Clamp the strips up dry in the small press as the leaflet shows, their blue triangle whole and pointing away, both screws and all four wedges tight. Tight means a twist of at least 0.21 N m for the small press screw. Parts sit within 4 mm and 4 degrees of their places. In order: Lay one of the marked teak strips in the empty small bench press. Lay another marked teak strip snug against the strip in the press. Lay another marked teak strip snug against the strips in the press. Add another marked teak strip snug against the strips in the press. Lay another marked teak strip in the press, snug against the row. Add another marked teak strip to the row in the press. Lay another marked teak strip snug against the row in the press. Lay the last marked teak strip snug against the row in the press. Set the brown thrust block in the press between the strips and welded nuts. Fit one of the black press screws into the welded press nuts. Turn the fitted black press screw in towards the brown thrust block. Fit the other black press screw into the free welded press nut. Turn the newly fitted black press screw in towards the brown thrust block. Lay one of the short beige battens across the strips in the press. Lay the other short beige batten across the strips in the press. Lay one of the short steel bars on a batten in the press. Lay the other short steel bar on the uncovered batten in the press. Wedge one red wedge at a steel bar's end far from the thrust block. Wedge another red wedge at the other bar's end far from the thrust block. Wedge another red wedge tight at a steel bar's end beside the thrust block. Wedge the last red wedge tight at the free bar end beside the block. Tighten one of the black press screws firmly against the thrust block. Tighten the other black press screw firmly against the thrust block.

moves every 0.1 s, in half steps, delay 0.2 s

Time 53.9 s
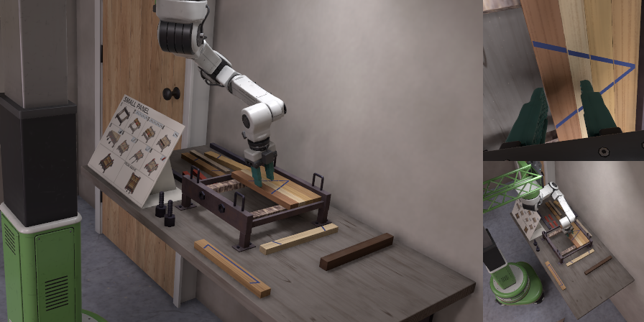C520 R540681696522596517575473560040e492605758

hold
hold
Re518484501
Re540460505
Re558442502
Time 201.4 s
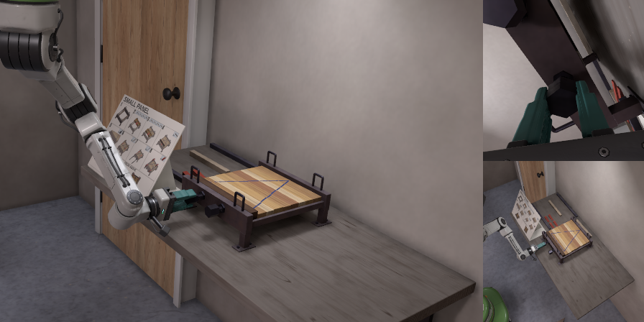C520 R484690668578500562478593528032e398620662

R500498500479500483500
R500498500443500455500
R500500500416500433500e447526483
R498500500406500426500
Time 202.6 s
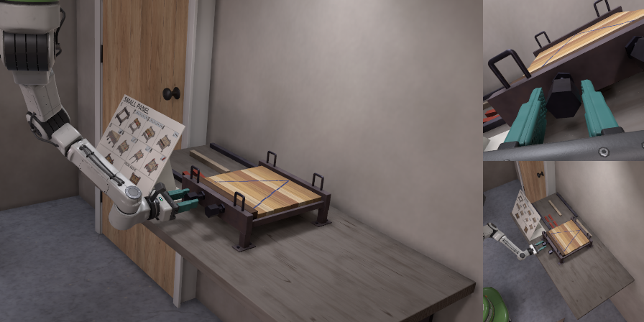C520 R484690668578500562562507422043e377632651

R500500500404500424500
R500500500406500424500
R500500498406500424500
R500500500404500424500
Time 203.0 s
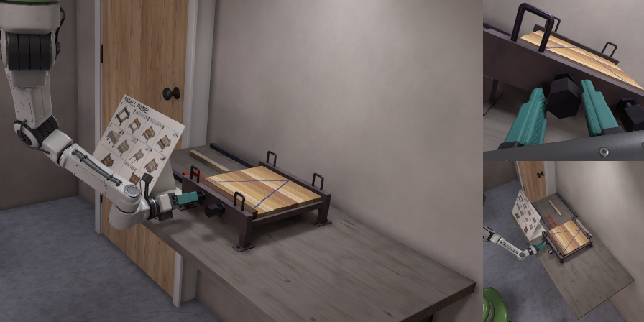C520 R484690668578500562543428446043e372636644

R500498500404500424500
R500498500406500424500e482518469
R500500498406500424500
R500500500404500424500
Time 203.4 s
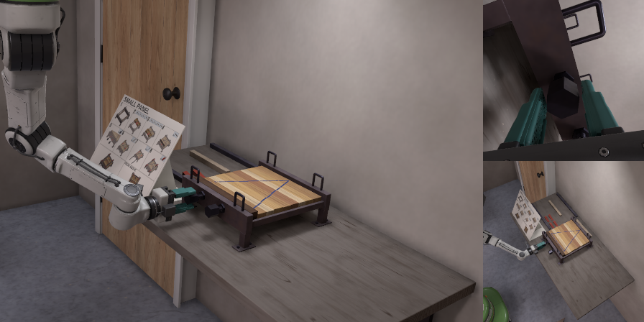C520 R484690668578500562501400500043e369639640

R500498500404502424500
R498498500404500424500e488512473
R500500500404500424500
R500500500406500424500
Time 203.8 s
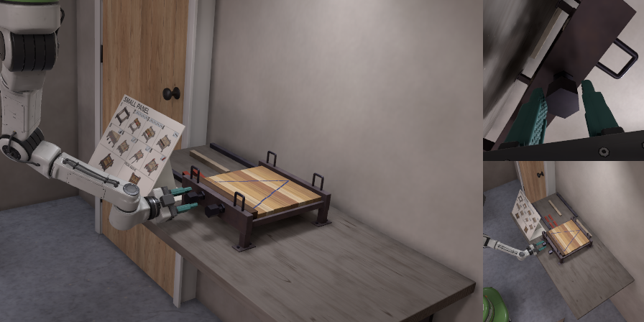C520 R484689668578500562453435560043e366642634

R500500500425500442460
R500500498462500470460
R498498500488500491460
hold
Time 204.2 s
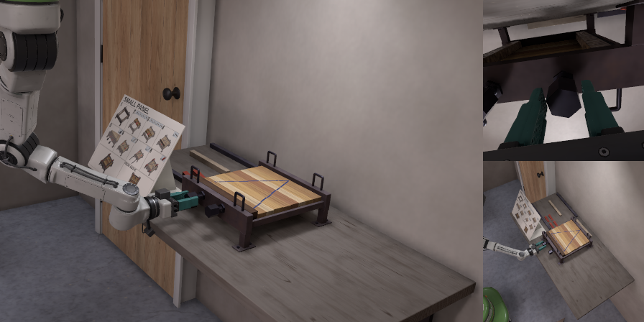C520 R484690668578500562439515577043e365644629

R500498500502500500460
R502500500
hold
hold
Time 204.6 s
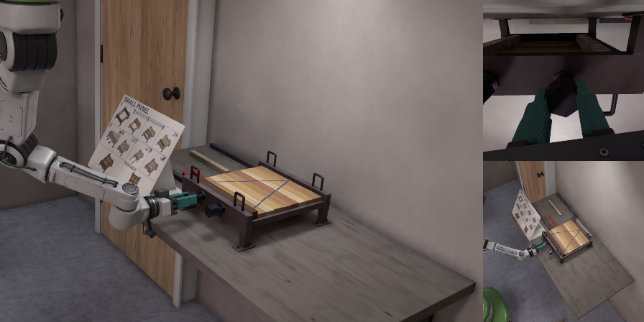C520 R484689668578500562439517577032e365644630

R502500500521500515500e500500500
R502500500557500545500
R502500500584500567500
R502500500594500576500e509488523
R502500500596500576500
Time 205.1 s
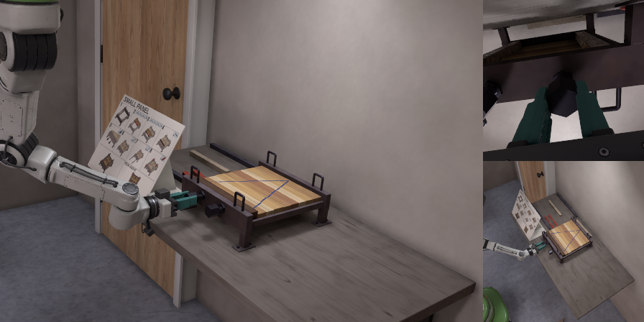C520 R484689668578500562439484577032e365643632

R502500502596500576500
R500500502596500576500e510486527
R500500502596500576500
R500498502596500576500
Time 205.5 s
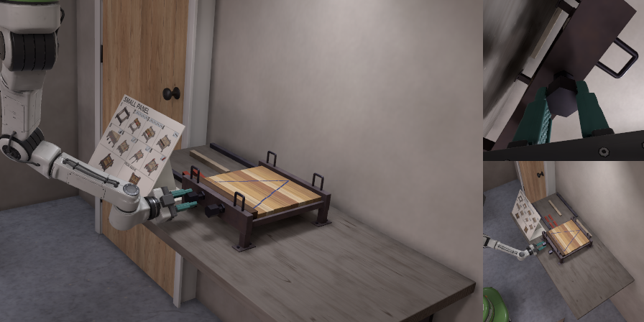C520 R484690668578500562463420547032e367641636

R500498502596500576500
R500498502596500576500
R500498502596500576500e516482527
R500496502596500576500
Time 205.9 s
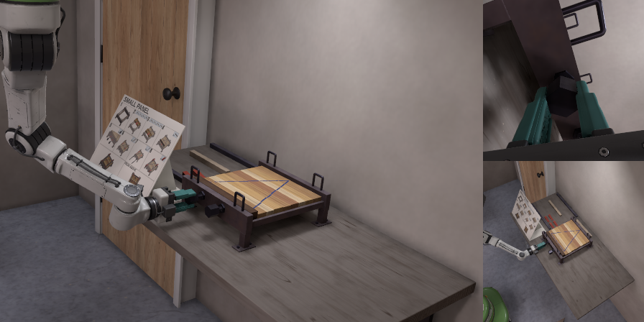C520 R485690668578500562521406474032e371637643

R500496502596500576500
R500496502594500576500
R502496500594500576500
R502496500596500576500
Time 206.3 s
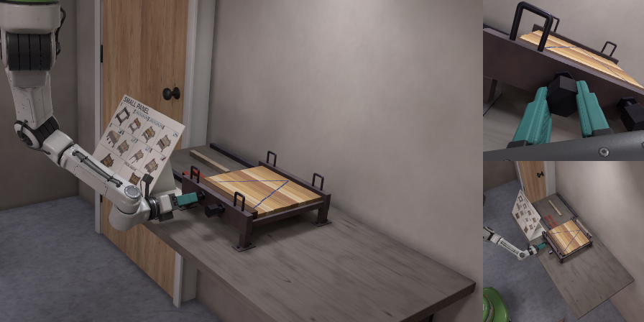C520 R485690668579500562555455430032e374634647

R502496500596500576500
R502496500596500574500e533478526
R502496500594500574500
R502496498596500576500
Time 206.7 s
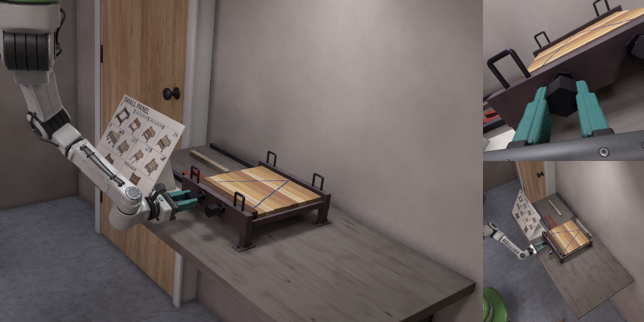C520 R484690668579500562554549432032e383628655

R502496498596500576500
R502498498596500576500
R502498498594500576500
R502498498575500558500e539482512
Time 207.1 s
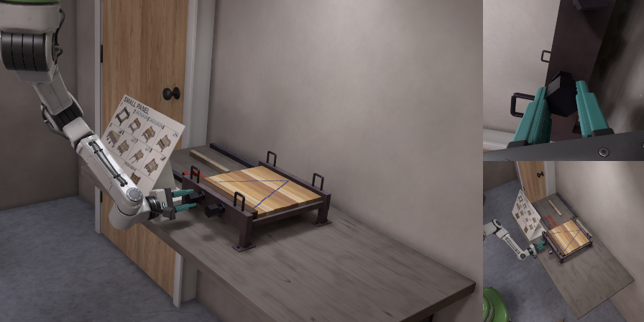C520 R484690669578500562518596477032e389624659

R502500498538500530500
hold
R502500498
hold
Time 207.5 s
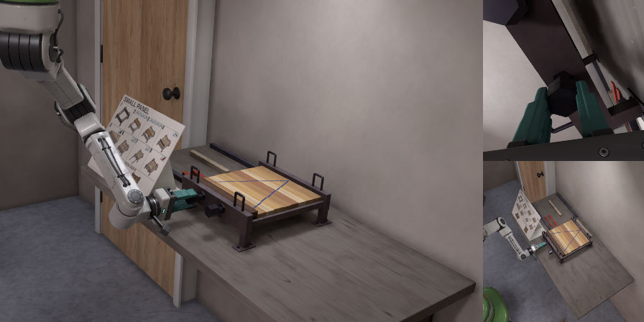C520 R485689669578500562478594528032e397620662

R502500498500500500511
hold
hold
hold
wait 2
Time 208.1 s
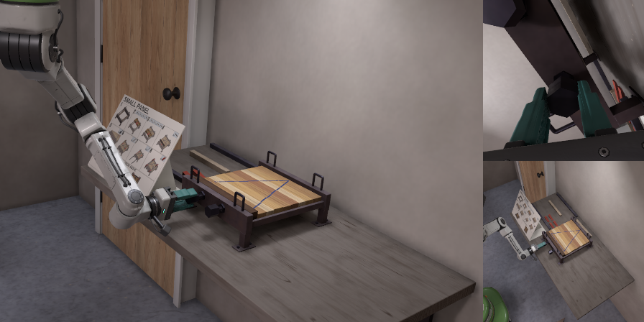C520 R485689669578500562478593528042e398620662

R500500498492500494500
R500500498462500470500
R500500500429500446500
R498500500414500431500
